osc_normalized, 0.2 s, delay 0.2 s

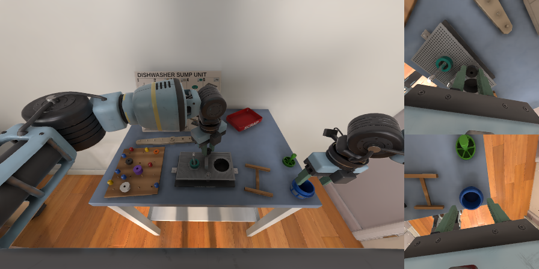R 368 -345 82, 0 0 -100, -1 -100 0, 68. L 490 -22 80, 0 0 -100, 58 -82 0, 25. Base. Head 0 46. Camera 178 0 488, 69 0 -72, 0 -100 0

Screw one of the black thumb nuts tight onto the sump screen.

[0.000, 0.000, 0.000, 0.000, 0.000, 0.000, -0.24, 0.000, 0.000, -0.028, 0.000, 0.001, 0.014, 0.61, 0.000, 0.000, 0.000, 0.000, 0.000]
